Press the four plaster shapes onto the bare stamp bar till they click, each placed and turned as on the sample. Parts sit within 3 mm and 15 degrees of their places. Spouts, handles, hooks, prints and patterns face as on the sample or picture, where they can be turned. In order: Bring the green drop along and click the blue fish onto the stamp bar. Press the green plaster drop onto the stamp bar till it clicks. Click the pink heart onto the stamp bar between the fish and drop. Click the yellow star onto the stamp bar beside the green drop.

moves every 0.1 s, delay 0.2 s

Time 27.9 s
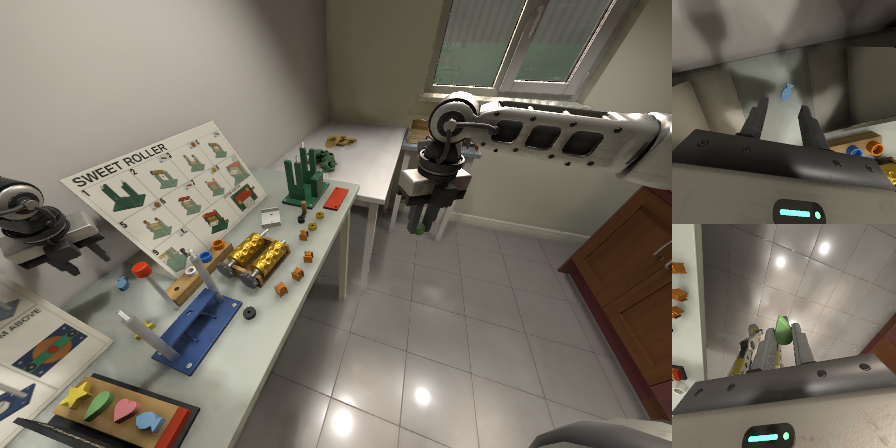C540 R544578336500600500598500521022e605525298 L364600331478595522570500571043e381524251

L501521504502505501500
L501510502
hold
L500500500
hold
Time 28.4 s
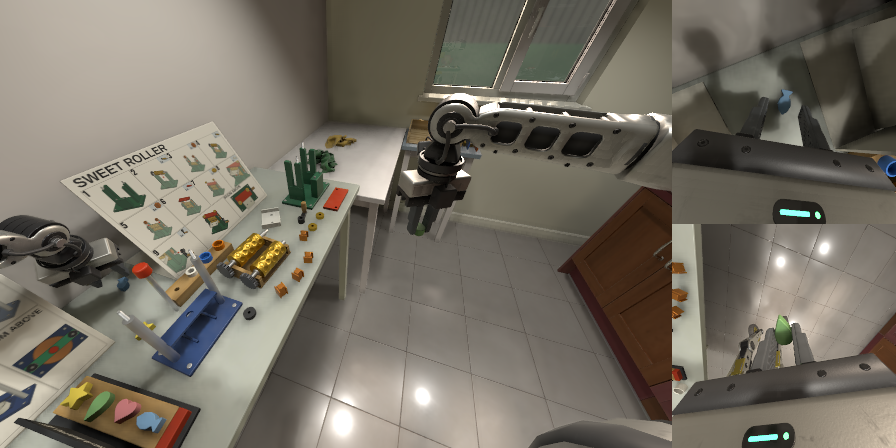C540 R544578336500600500598500521022e605525298 L363615334478593530580499560043e381533253

L500501500
L500507502500500501500
L499515504
L499518503
L500515501
L500512500
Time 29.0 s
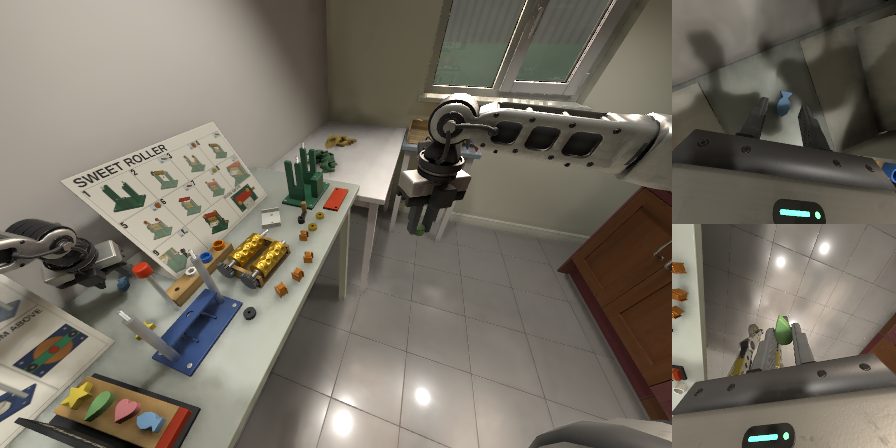C540 R544578336500600500598500521022e605525298 L363618335478593530580500560043e382535254

L500509500
hold
L500501500
hold
L500500500499500500474
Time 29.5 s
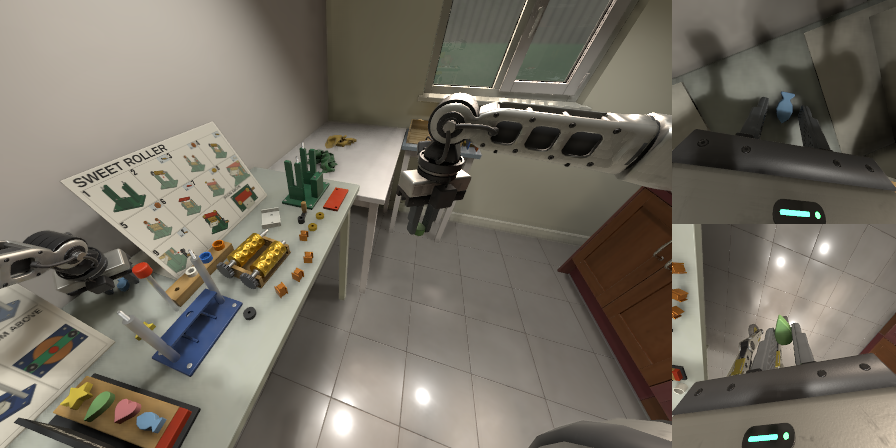C540 R544578336500600500598500521022e605525298 L363624335478593530580500560043e384538256

hold
hold
hold
L500496500
L501490499500500500495
L504480495501498500500
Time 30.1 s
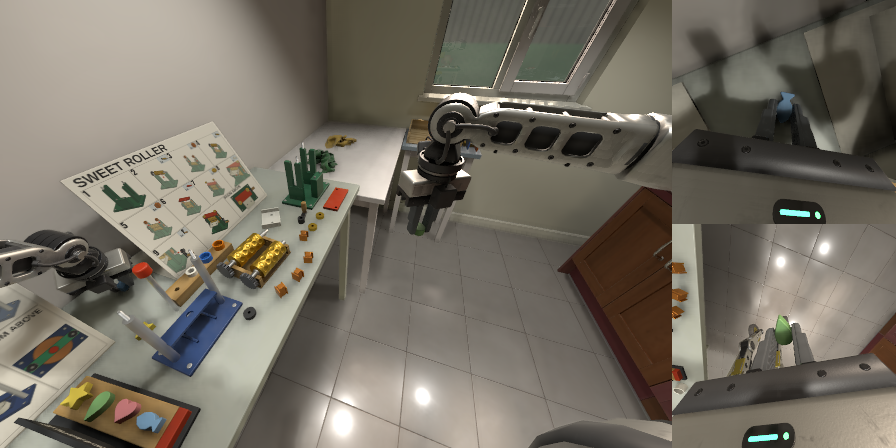C540 R544578336500600500598500521022e605525298 L363624335478593529580500560020e384538257

L509471489500493500500
L514465483500489500500
L518464479500485500500
L520465476499483500500
L520468476499483500500
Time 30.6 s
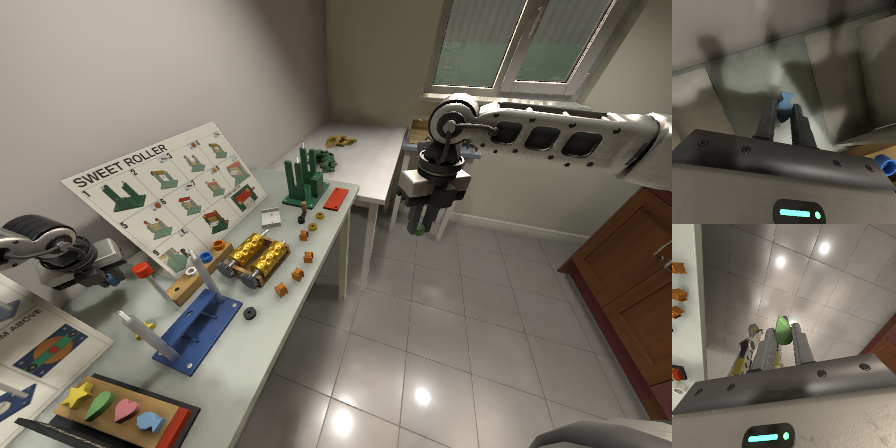C540 R544578336500600500598500521022e605525298 L367612331475593528574500568020e380530250

L520471476499482500500
L520472477500482500500
L520473477500482500500
L520474477499482499500
L521474477499482499500
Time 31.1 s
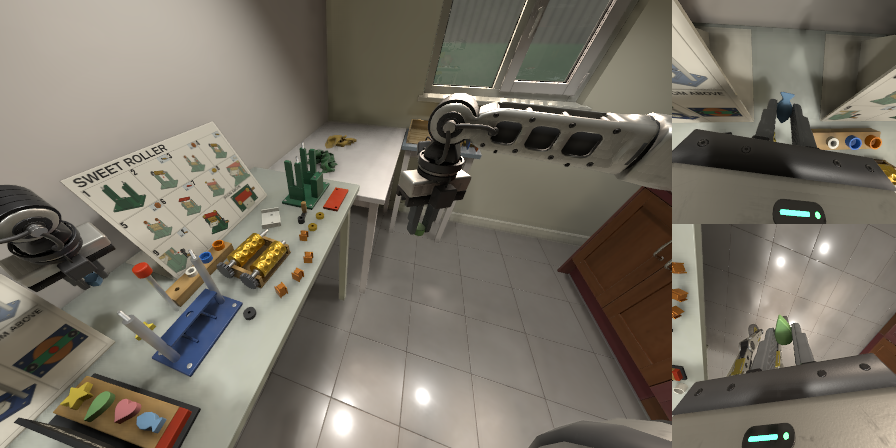C540 R544578336500600500598500521022e605525298 L378594318467593518548500588020e377522241

L522473476499482500500
L524473477499483500500
L525473479499484500500
L526476488499485500500e507485509
L527480500500487499500e512483519
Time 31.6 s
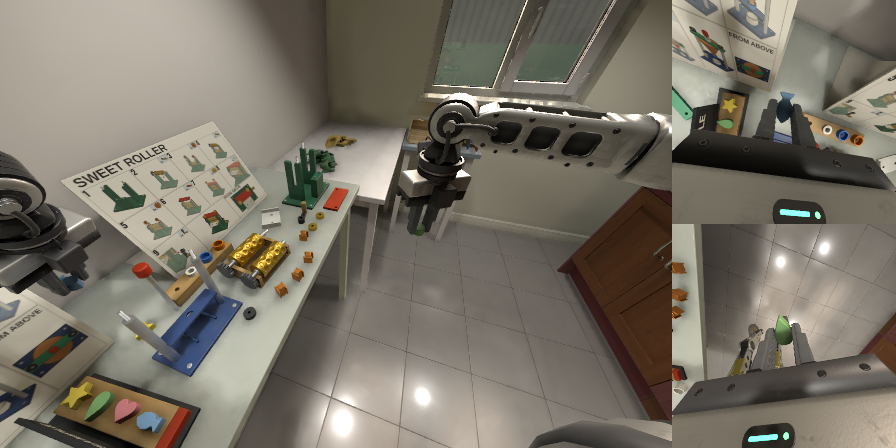C540 R544578336500600500598500521022e605525298 L390579305463593506516500599020e376517238

L526485507500490499500e513486522
L522491508499493500500
L514496506
L506499503500499500500
R500500500
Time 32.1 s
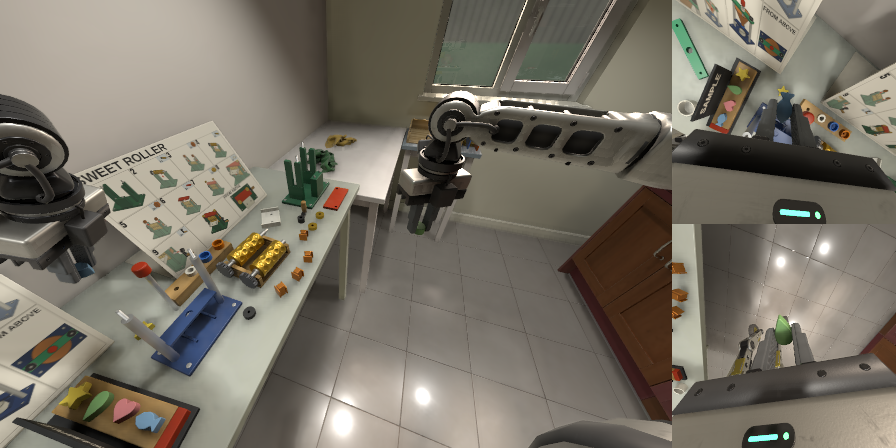C540 R544578336500600500598500521022e605525298 L403569304463593498494500600020e382509247

hold
hold
B498500502
B490500510
B479500521
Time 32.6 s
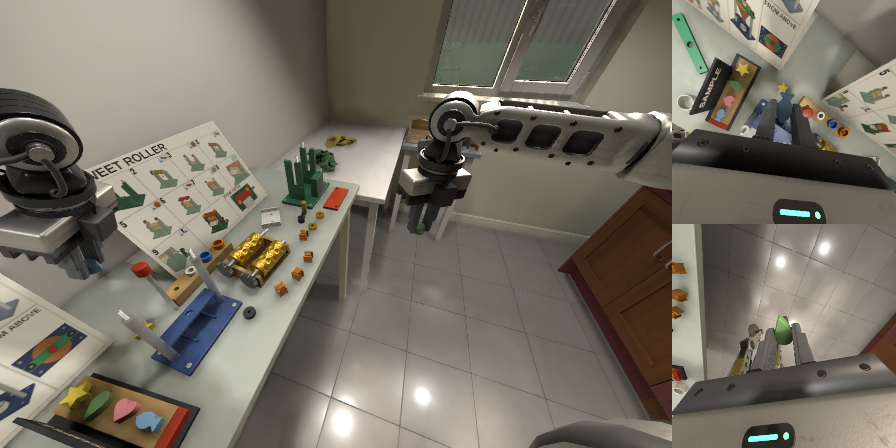C540 R544578336500600500598500521022e605525297 L405569305463593497493500600020e383509248

L500499497 B469499531
R499499498 B459498540
B451498549
L500499498 B445497556
L499500498 B440497560
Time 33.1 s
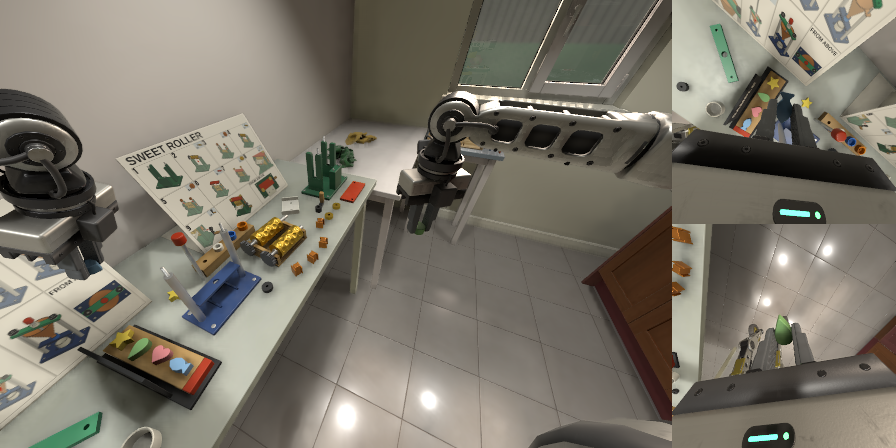C540 R544578336500600499598500522022e606525298 L405569304463593497494501600020e383509253

R500499500 B437496563
B435496565
B435496565
L500499500 B438496563
B442497559
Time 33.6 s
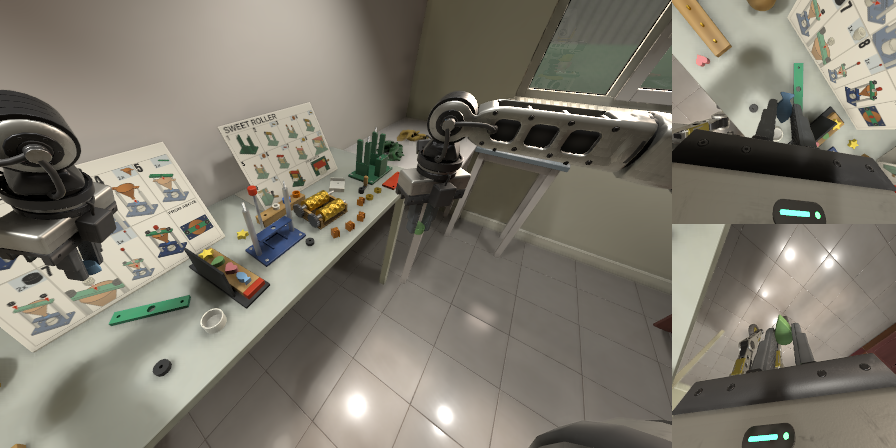C540 R544578337500600500598500522022e606525299 L404569304463593497494500600020e383509255

B447497554
B454498547
L501500501 B463498538
R501501501 B472499528
L501501502 B482500518
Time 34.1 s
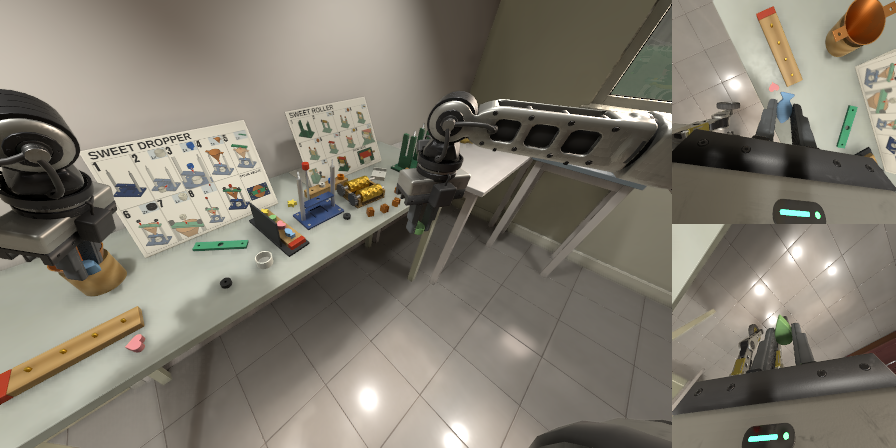C540 R544577337500600500598500521022e606525299 L404569304463593498494500600020e382509252

B493500508
R500501501 L500501502 B504500507
B515500517
B526501532
R498500501 L498501500 B535502545
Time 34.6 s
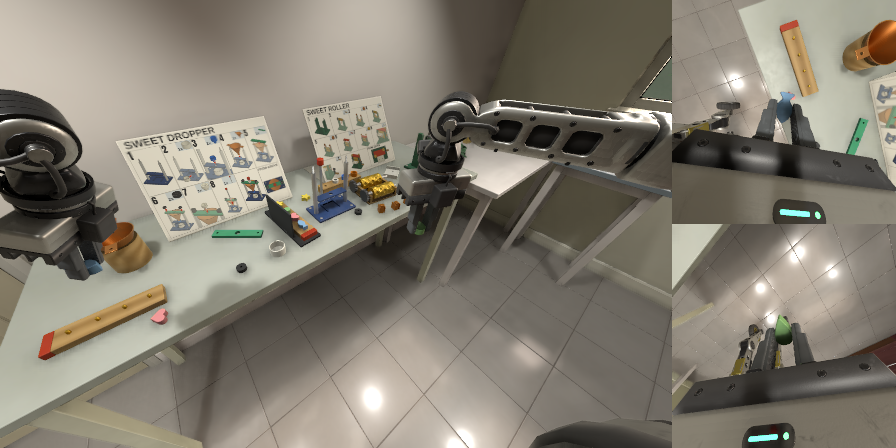C540 R544578337500600500598500521022e606525297 L405569305462593498494500600020e383509249

B542502555
B549503563
R499500501 B553503569
B556504572
R499500500500499500500 L499500500500499500500 B556504572
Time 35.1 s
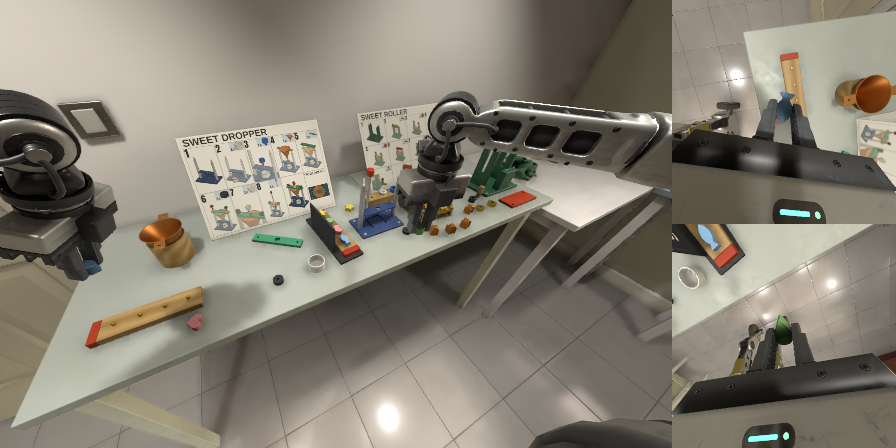C540 R544578337500600500598500522022e607525292 L404568304462593497494500600020e384509248

L499500499 B554504570
B550503565
B545502558
B537502548
L501499500 B528501536
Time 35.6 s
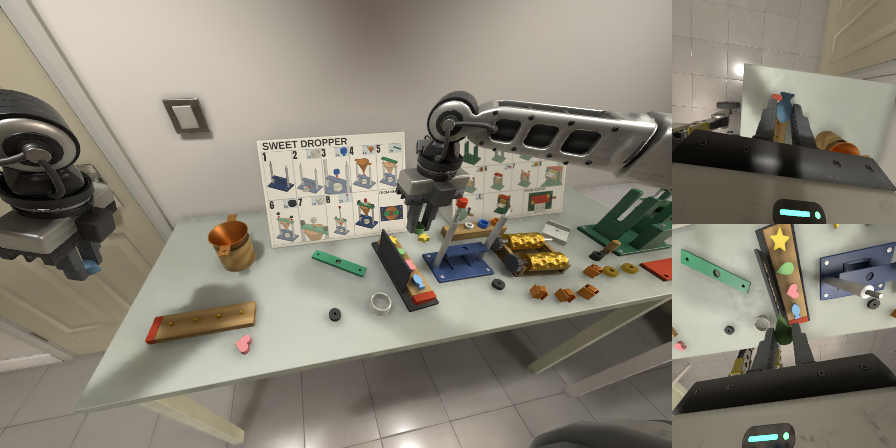C540 R544578337500600499597500522022e607525293 L404569304463593497493500600020e384509248

R501499498 B517501523
B507500510
R502499498 L502499499500501500500
hold
R500500500500501500500
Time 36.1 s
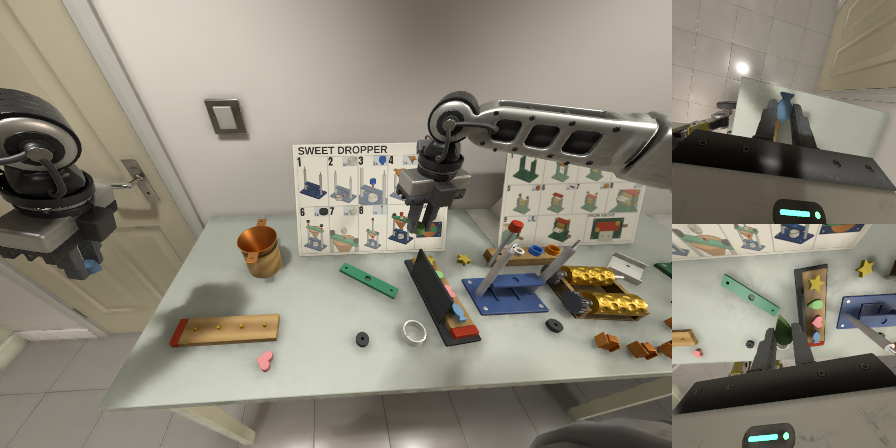C540 R544578336500600500597500522022e605525298 L405569304463593497493500600020e383509248

L499501501
hold
hold
hold
L505508500
L511517501
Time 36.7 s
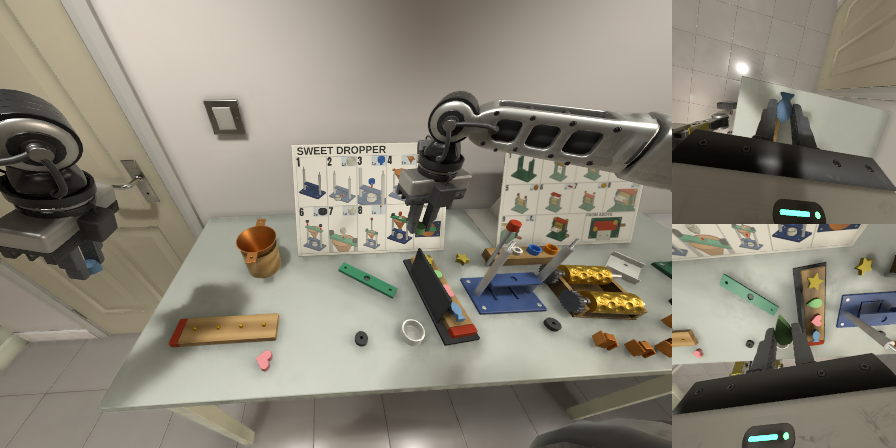C540 R544578336500600500598500521022e605525298 L405569305463593497494500600020e383509248

L517528501
L522536501
L525540501
L526541501
L525540499e512515522
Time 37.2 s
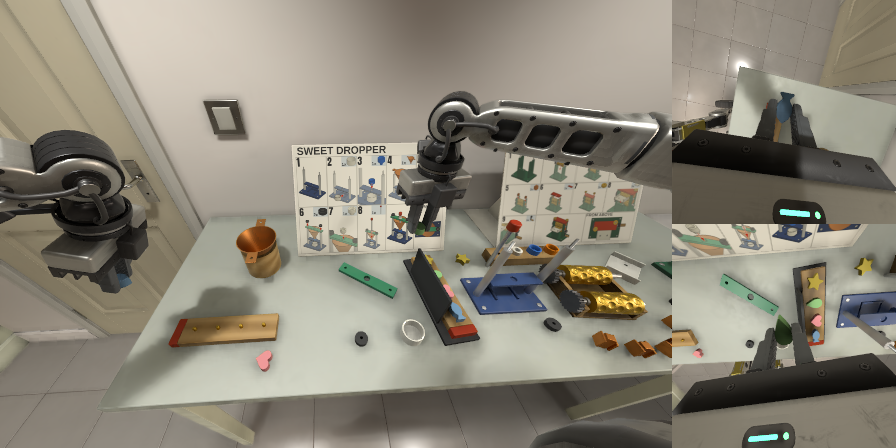C540 R544578336500600500598500521022e605525298 L412580305463593497493501600020e385513255

L523537498501500499500e513514520
L518528498
L512518498
L505508499
L501502500
